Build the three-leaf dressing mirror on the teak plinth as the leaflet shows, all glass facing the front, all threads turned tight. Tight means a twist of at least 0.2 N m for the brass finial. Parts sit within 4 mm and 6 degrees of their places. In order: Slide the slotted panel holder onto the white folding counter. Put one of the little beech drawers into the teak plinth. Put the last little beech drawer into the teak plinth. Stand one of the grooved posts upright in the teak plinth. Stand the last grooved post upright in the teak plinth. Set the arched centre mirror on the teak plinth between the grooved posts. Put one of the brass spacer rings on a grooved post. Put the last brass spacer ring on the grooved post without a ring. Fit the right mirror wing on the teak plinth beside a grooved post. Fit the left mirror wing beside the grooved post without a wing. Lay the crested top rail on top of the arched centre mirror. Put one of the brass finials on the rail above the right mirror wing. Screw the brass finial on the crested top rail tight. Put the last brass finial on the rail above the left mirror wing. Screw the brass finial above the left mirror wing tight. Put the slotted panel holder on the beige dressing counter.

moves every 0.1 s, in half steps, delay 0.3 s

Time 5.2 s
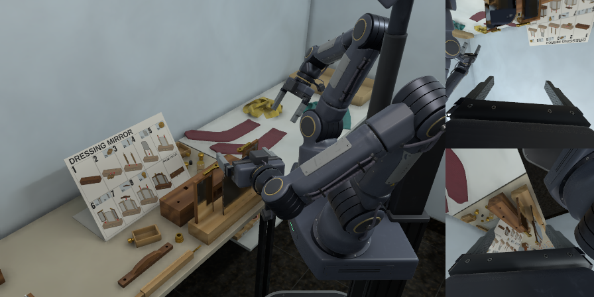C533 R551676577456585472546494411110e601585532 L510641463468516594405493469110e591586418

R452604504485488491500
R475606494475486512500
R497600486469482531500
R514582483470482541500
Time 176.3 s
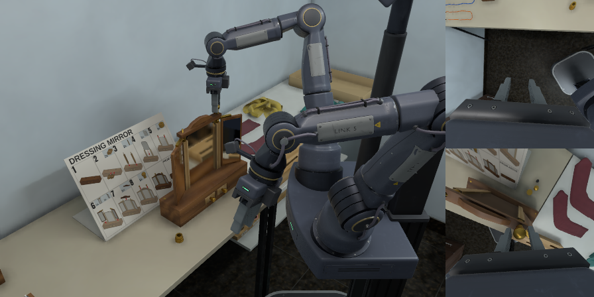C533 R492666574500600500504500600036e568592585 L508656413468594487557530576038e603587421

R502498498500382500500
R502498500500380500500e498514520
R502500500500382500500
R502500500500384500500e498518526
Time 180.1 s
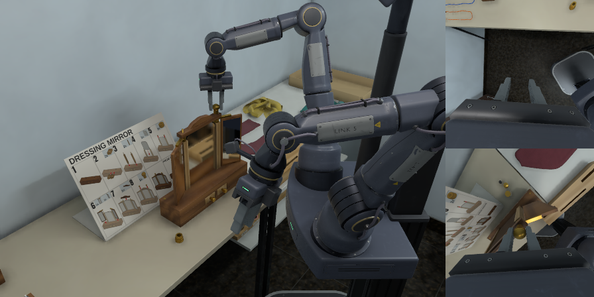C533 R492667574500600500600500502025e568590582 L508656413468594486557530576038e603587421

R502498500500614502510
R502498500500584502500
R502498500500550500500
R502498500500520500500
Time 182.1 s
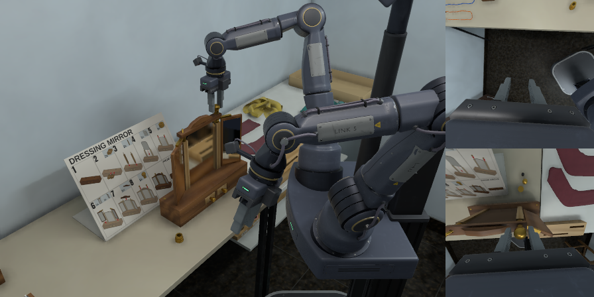C533 R492667574500600500554500584035e568591584 L508656413468594487557530576038e603587421

R502498500500382500500
R502500500500382500500
R502498500500384500500e499510514
R502498500500384500500
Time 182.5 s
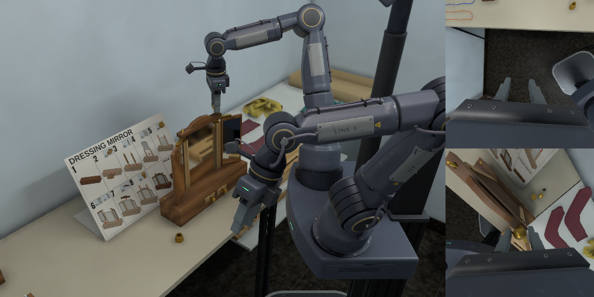C533 R492667574500600500468500595035e568592586 L508656413468594487557530576038e603587421

R502500500500384500500e500514520
R502500500500384502500
R504498500500384500500e498516524
R502498500502382500500
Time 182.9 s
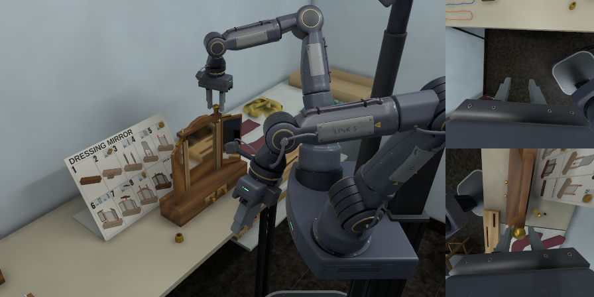C533 R492667574500600500407500536035e567594589 L508656413468594487557530576038e603587421

R502500500500388500485
R502500500500416500500e496520524
R502498500500446500500
R502498498500476500500
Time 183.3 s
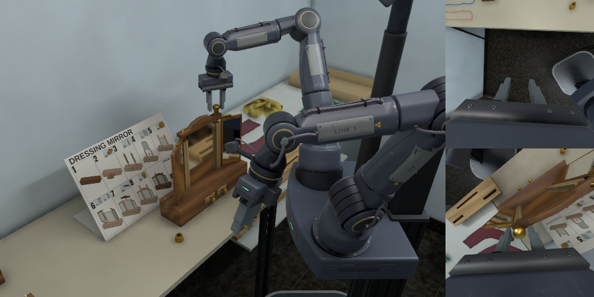C533 R492667574500600500412500452035e567598594 L508656413468594487557530576038e603587421

hold
hold
hold
hold
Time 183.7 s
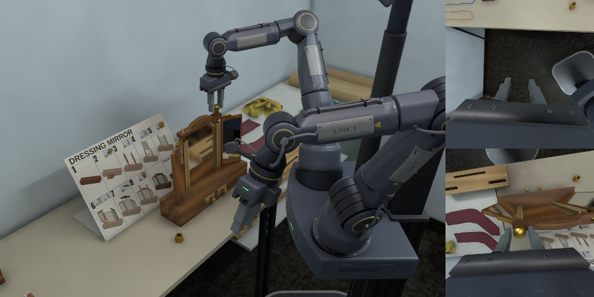C533 R492667574500600500433500425034e566601598 L508656413468594486557530576038e603587421

hold
R502498500500524500500
R502498500500550500500
R502498500500580500500
R502498500500606500500e506480473
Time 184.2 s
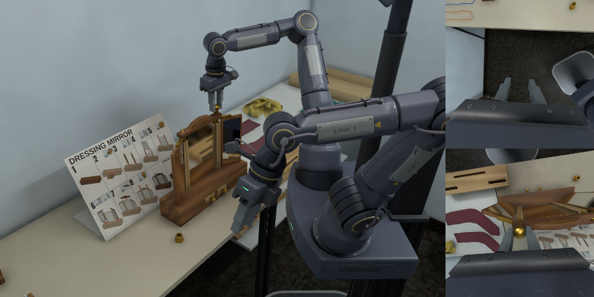C533 R492667574500600500432500427026e566601598 L508656413468594486557530576038e603587421

R502498500500618500500
R502498500500620500500
R502498498500620500500
R502498498500618500500e503488484
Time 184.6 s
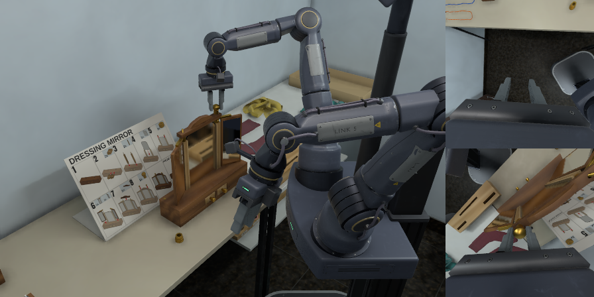C533 R492667574500600500401500483026e567597593 L508656413468594486557530576038e603587421

R502498500500618500500
R502498500500618500500
R502498500500618500500
R502498500500620500500
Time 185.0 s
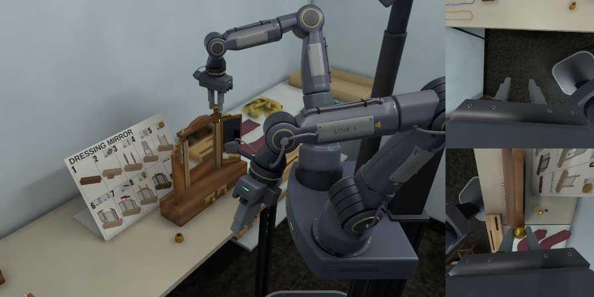C533 R492667574500600500425500566026e568594588 L508656413468594486557530576038e603587421

R502498500500618500500e499498494
R500498500500618500500
R500498500500618500500
R502500500502620500500
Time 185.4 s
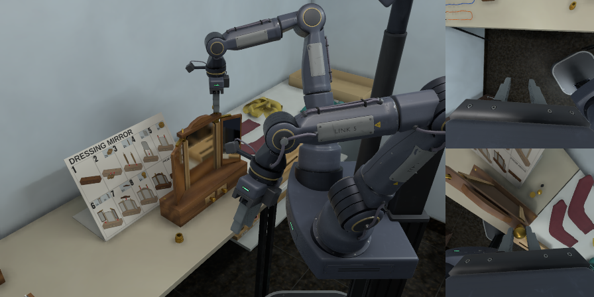C533 R492667574500600500504500600026e568592585 L508656413468594486557530576038e603587421

R502500500502620500500
R502500500500620500500
R502500500500618500500
R502500500500620502500
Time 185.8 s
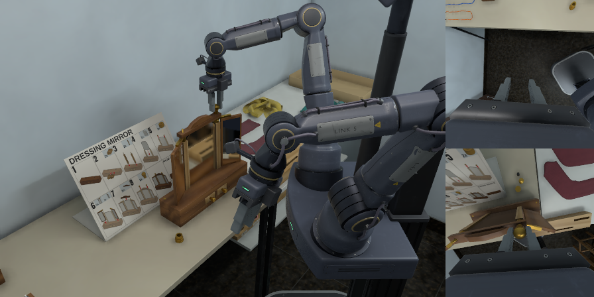C533 R492667574500600500580500560026e568591583 L508656413468594486557530576038e603587421

R502500500500618502500e502498500
R502500500500620500500
R502500500500620500500
R502500500500612500510
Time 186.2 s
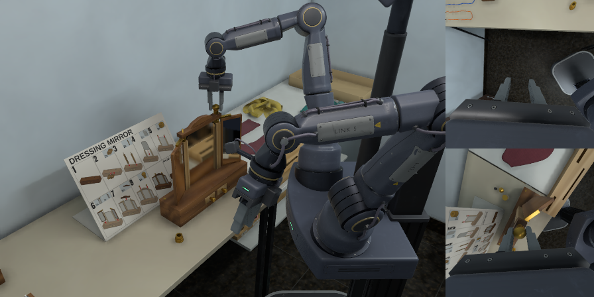C533 R492667574500600500597500476026e568590581 L508656413468594486557530576038e603587421

R502500500500584502500
R502498500500550502500
R502498500500520500500
R502498500500494500500
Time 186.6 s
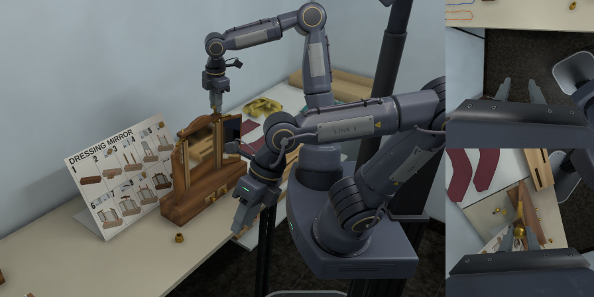C533 R492667574500600500546500411026e568589581 L508656413468594486557530576038e603587421

R502500500500474500500
R502500500500458500500
R502498500500428500500
R502498500500400500500
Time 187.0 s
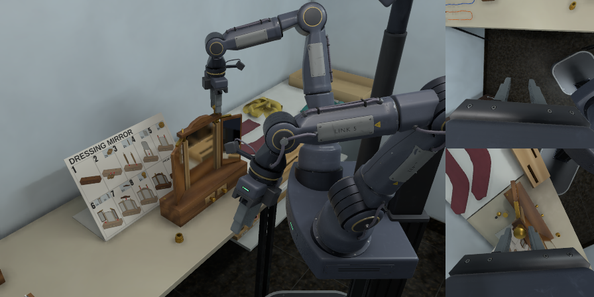C533 R492667574500600500538500407036e568589580 L508656413468594486557530576038e603587421

R502498500500386500500e501506510
R502500500500382500500
R502500500500382500500
R502498500500384500500
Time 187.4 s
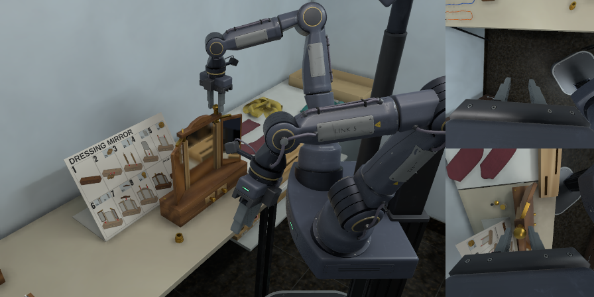C533 R492667574500600500583500444036e568589581 L508656413468594487557530576038e603587421

R502498500500382500500
R502498500500386500500
R502500500500382500500e499506512
R502500500500382500500
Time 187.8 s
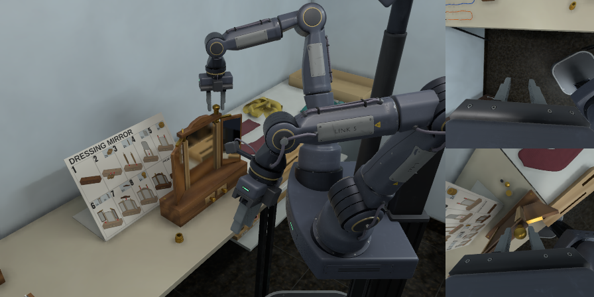C533 R492667574500600500596500528036e568590582 L508656413468594487557530576038e603587421

R502500500500382500500
R502498500500382500500
R502498500500382500500
R502498500500384500500e499508514
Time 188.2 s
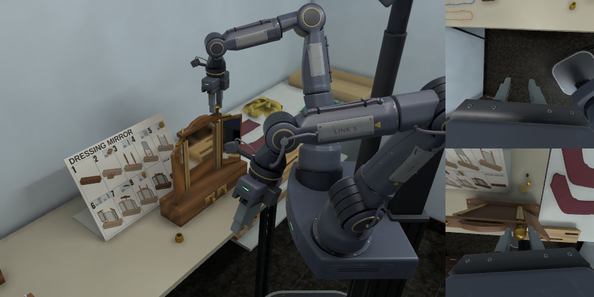C533 R492667574500600500541500591036e568591584 L508656413468594486557530576038e603587421

R502498500500384500500
R502500500500384500500
R502498500500386502500e499510516
R502498500500384502500
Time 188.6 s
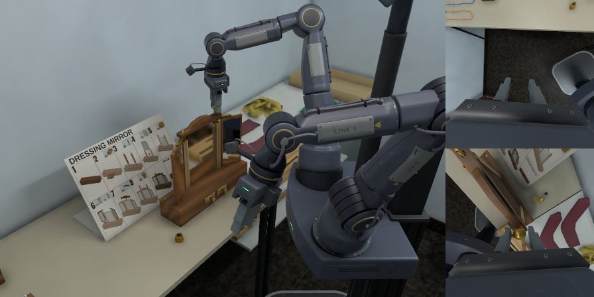C533 R492667574500600500455500589036e567592586 L508656413468594487557530576038e603587421

R502500500500384500500
R502500500502382500500e496516522
R502498500500382500500
R504498500500390500485
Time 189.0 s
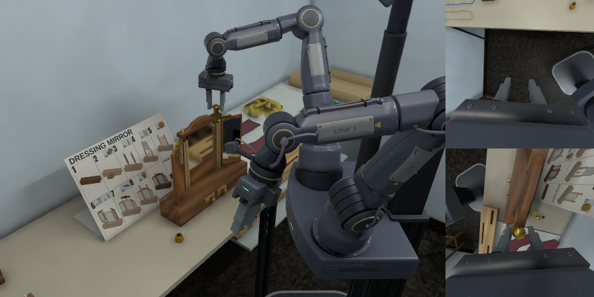C533 R492667574500600500403500524036e568595590 L508656413468594487557530576038e603587421

R502500500500416500500e496518522
R502500498500446500500
R502498500500476500500
hold
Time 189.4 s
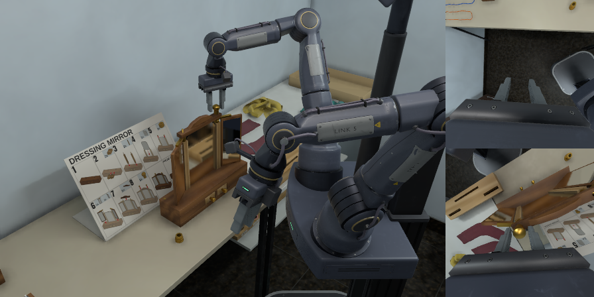C533 R492667574500600500417500445036e567598594 L508656413468594487557530576038e603587421

hold
R502498498500500500500
hold
hold
hold
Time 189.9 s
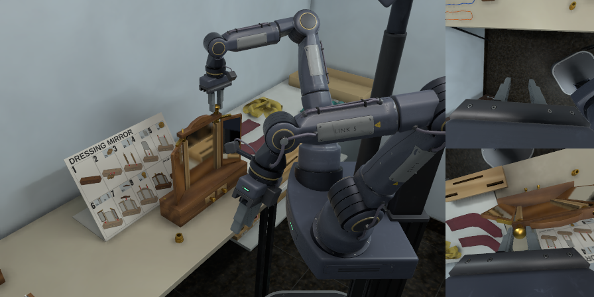C533 R492667574500600500427500432026e566600597 L508656413468594486557530576038e603587421

R502498500500524502500
R502498500500550502500
R502498500500580500500
R502498500500604500500e502482478
R502498500500614500500
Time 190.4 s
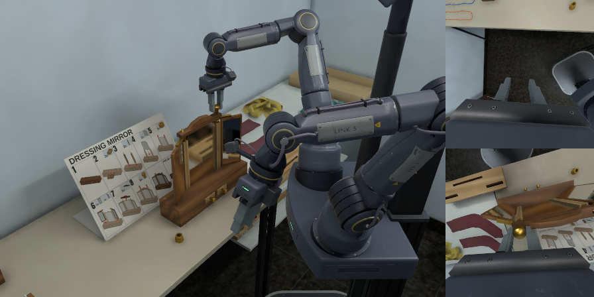C533 R492667574500600500422500437026e566599596 L508656413468594486557530576038e603587421

R502498498500616500500
R502498498500616500500
R502498500500618500500e503492486
R502498500500614500500
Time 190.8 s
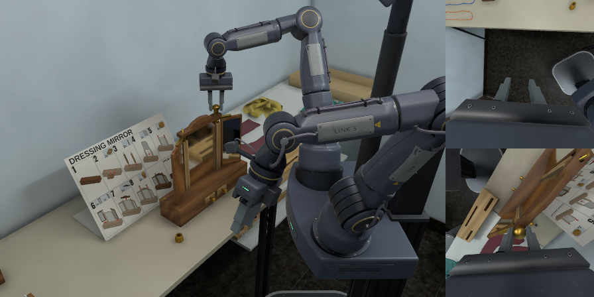C533 R492667574500600500400500503026e567595591 L508656413468594486557530576038e603587421

R502498500500618500500
R502498500500616500500
R502498500500618500500
R500498500500616500500
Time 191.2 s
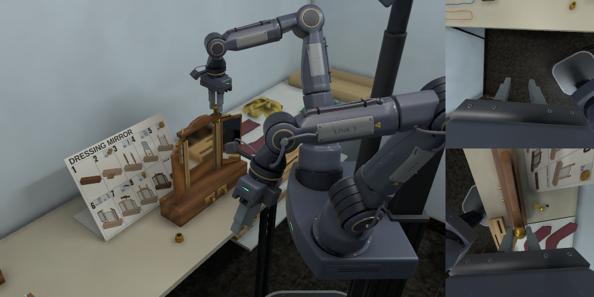C533 R492667574500600500437500578026e568593587 L508656413468594486557530576038e603587421

R500498500500618500500
R502498500500616502500e502498496
R502498500502616502500
R502498500500618500500
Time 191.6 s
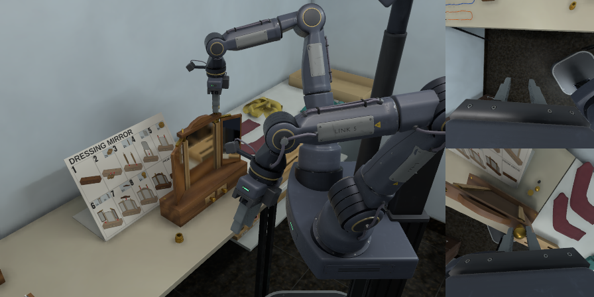C533 R492667574500600500520500598026e568591584 L508656413468594486557530576038e603587421

R502498500500616500500
R502498500500618500500
R502498500500616500500
R502498500500618502500
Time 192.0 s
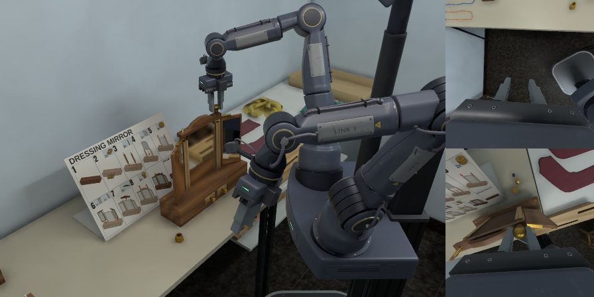C533 R492667574500600500588500548026e568591583 L508656413468594486557530576038e603587421

R502498498500618502500
R502498498500616502500
R502498500500612500510
R502498502500586500500
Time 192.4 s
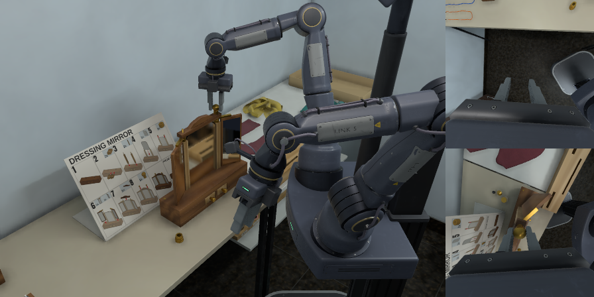C533 R492667574500600500593500463026e568590581 L508656413468594486557530576038e603587421

R502498500500552500500
R502498500500526502500
hold
hold
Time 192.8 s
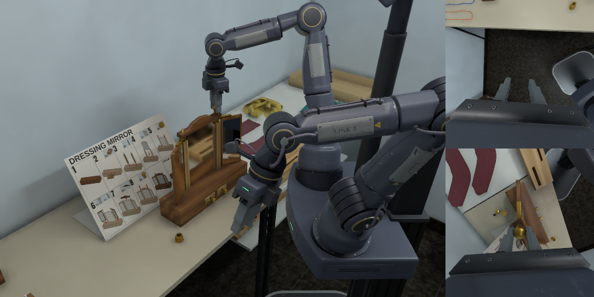C533 R492667574500600500542500409026e567589580 L508656413468594486557530576038e603587421

hold
hold
hold
R502498500500494498500e497504508
R502498500500486498500e497504510
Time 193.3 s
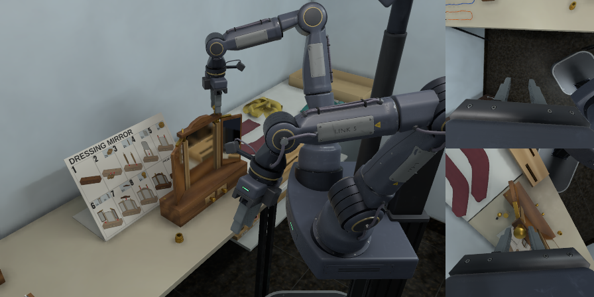C533 R492667574499600500531500405036e568589579 L508656413468594486557530576038e603587421

R502500500500474500500
R502500500500458500500
R502498500500428500500
R502498500500398500500
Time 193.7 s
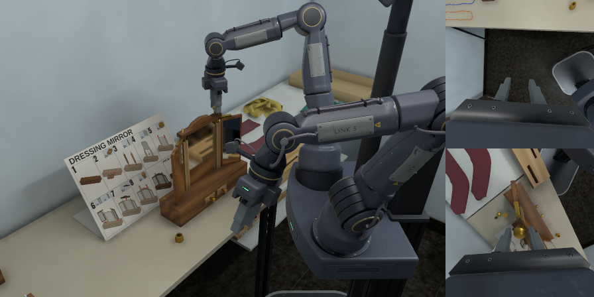C533 R492667574500600500541500409036e567590581 L508656413468594486557530576038e603587421

R502500500500386500500
R502500500500386500500
R502498500500384500500
R502498500500380500500e501506510
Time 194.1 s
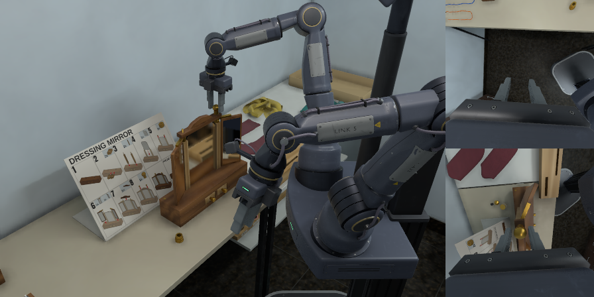C533 R492667574500600500584500445036e567590581 L508656413468594486557530576038e603587421

R502500500500384500500
R502500500500384500500
R502498498500382500500
R502498498500380500500
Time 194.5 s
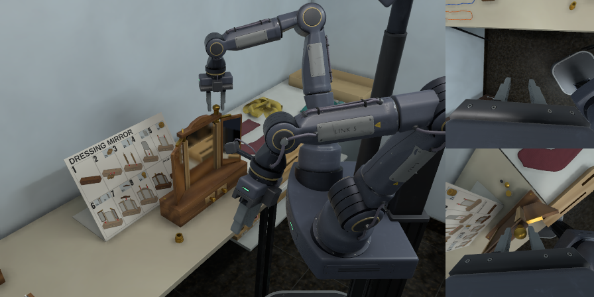C533 R492667574500600500596500528036e568590582 L508656413468594487557530576038e603587421

R502498500500382498500e499506514
R502498500500384498500
R502500502500382500500
R502500500500382500500
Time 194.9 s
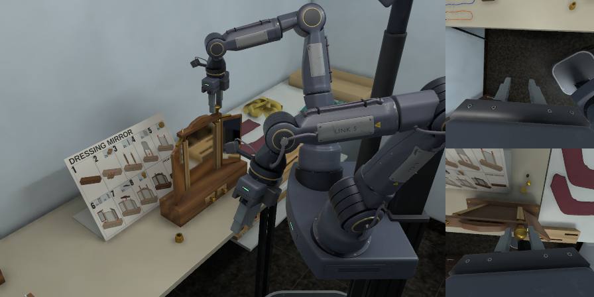C533 R492667574500600500540500592036e568591583 L508656413468594487557530576038e603587421

R502498500500384500500e499510516
R502498500500382500500
R502498502500382500500
R502498498500384500500
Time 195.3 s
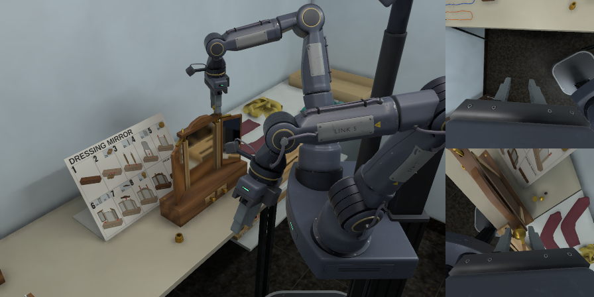C533 R492667574500600500456500590036e567592586 L508656413468594486557530576038e603587421

R502500498500384500500e498514522
R502500500500384500500
R502500502500384500500
R502498500500390500485e497522528
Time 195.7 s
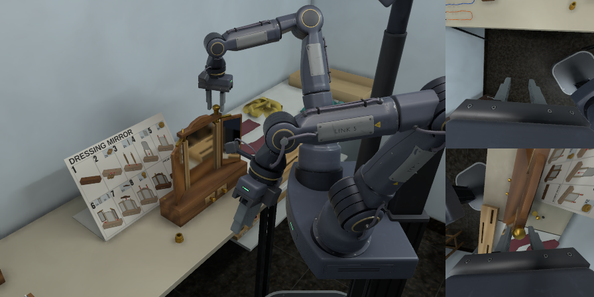C533 R492667574500600500403500523036e567594589 L508656413468594487557530576038e603587421

R502498498500418500500
R502498500500448500500
R502498500500476500500
hold
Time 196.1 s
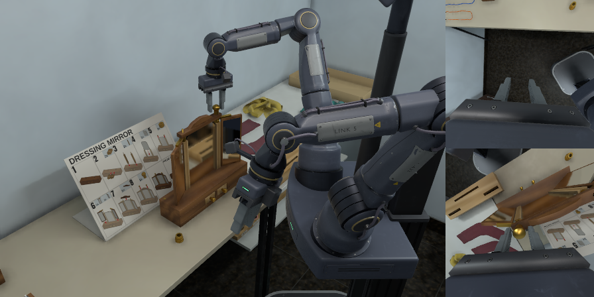C533 R492667574500600500417500444036e566598595 L508656413468594487557530576038e603587421

hold
hold
R504500500500500500494
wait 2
R502500498
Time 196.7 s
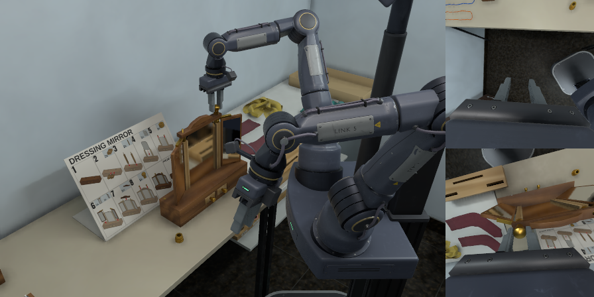C533 R492667574500600500427500431026e566600597 L508656413468594486557530576038e603587421

hold
R502500500500504500500
R502500500500524500500
R502500500500548500500
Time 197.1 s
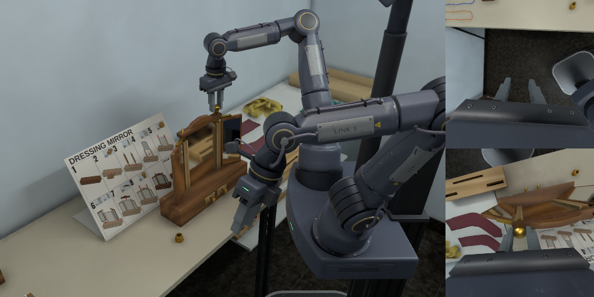C533 R492667574500600500427500431026e566600597 L508656413468594486557530576038e603587421

R502500500500576500500
R502500500500598500500
R502500498500608500500e502484480
R502500498500608500500
